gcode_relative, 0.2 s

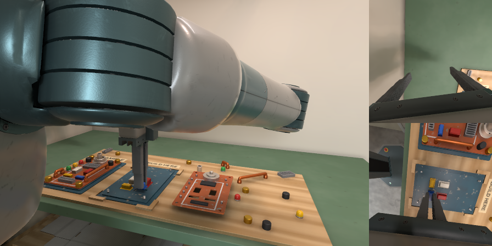R 447 -141 40, 0 0 -100, 99 -15 0, 10. L 804 275 112, 0 0 -100, 8 -100 0, 128. Base. Camera -135 -332 328, 97 13 -20, 14 -99 3

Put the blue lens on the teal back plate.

T1 G91 G1 X0.0 Y-0.3 Z-1.3 A0.0 B0.0 C0.0 S0.3
